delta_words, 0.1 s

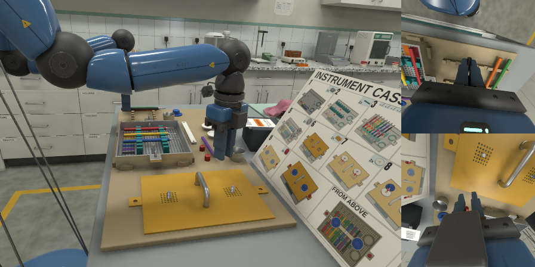R 71 286 588, 0 100 0, -73 0 -68, 18. L -250 290 928, 0 100 1, -23 -1 97, 9. Base. Camera 355, 2 38 93, 100 -6 0

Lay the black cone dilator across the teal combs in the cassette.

R right 0 L right 14 up 13 near 45 tipaway 0 close 9 B500500500
